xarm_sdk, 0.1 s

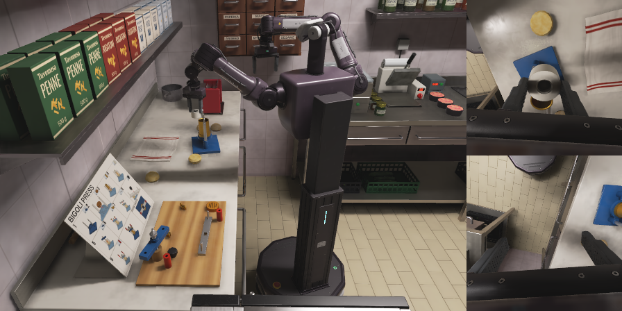R 439 74 430, 0 0 -100, 0 100 0, 110. L 418 472 268, 0 0 -100, 59 81 0, 48. Base. Camera -1226 774 973, 82 -25 -51, -30 -95 -2
right.set_servo_cartesian([438.6, 73.9, 430.3, -179.9, 0.0, 180.0])
right.set_gripper_position(850)
left.set_servo_cartesian([418.0, 472.2, 267.8, 179.9, -0.3, 144.0])
left.set_gripper_position(371)
base.move(0.0, 0.0, 0.0)

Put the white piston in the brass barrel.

right.set_servo_cartesian([438.5, 73.8, 430.0, -179.9, -0.1, 180.0])
left.set_servo_cartesian([459.6, 442.4, 266.1, 179.8, 0.1, 143.8])
left.set_gripper_position(294)
